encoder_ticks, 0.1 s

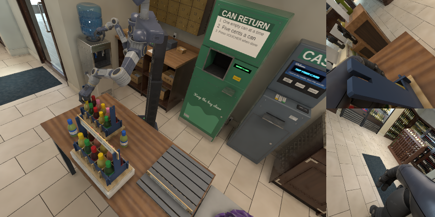R joints 63 27 -16 118 40 -97 -21, 422 -409 345, 24 0 -97, 97 -4 24, 38, tips 15 20 124, 24 73 125, 7 74 125, -10 40 66, -21 39 60. L joints 62 74 -120 102 25 -70 106, 471 319 149, 2 1 -100, -76 -65 -2, 21, tips 15 -28 124, 24 -64 126, 7 -65 125, -10 -43 56, -22 -41 51. Torso joints 786. Base. Camera 185 1314 1013, -24 -70 -67, -97 18 15
2764,2353,1866,3386,2505,940,1806,38,15,20,124,24,73,125,7,74,125,-10,40,66,-21,39,60,2756,2888,684,3203,2332,1248,3251,21,15,-28,124,24,-64,126,7,-65,125,-10,-43,56,-22,-41,51,786,0,0,2048

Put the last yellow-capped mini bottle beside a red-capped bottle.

2764,2354,1867,3386,2506,940,1806,39,15,20,124,24,73,125,7,73,125,-10,40,66,-21,39,60,2755,2892,689,3208,2339,1242,3248,26,15,-25,124,24,-67,125,7,-69,125,-10,-43,56,-22,-41,51,786,0,0,2048
